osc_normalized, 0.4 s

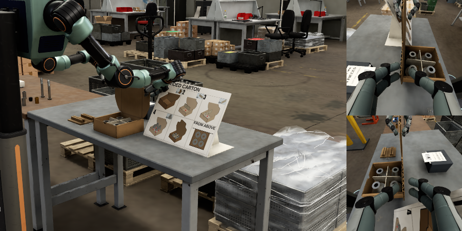R 585 -130 1023, 0 79 -62, 100 -1 -1, 17, tips 0 -18 145, 12 16 147, -12 16 147. L 577 131 1023, 2 -79 -61, -100 -2 0, 16, tips 0 17 145, 12 -16 147, -12 -16 147. Base. Camera -912 -1760 1548, 69 67 -28, 70 -71 1

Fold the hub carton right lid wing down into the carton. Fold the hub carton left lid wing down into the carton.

[-0.006, 0.041, -0.034, 0.000, 0.000, 0.000, 0.84, 0.000, 0.022, -0.007, 0.000, -0.017, -0.007, 0.000, -0.024, -0.007, 0.000, -0.043, -0.036, 0.000, 0.000, 0.000, 0.87, 0.000, -0.032, -0.001, 0.000, 0.025, 0.001, 0.000, 0.025, 0.001, 0.000, 0.000, 0.000]
